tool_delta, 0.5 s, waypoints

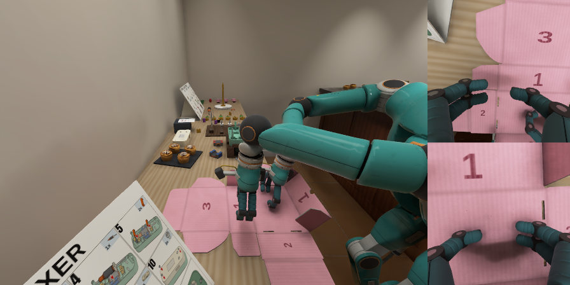R 179 473 564, -26 96 7, 2 -6 100, 50, tips 0 -34 130, 12 33 132, -12 34 132. L 65 386 414, -10 99 1, 1 -1 100, 32, tips 0 25 130, 12 -24 130, -12 -24 131. Base. Camera 479, -1 40 92, 100 3 0

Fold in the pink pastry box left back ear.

R497499513500500500509t500493504i500500500m500503504 L484437554485499501508t500504500i500496500m500496500
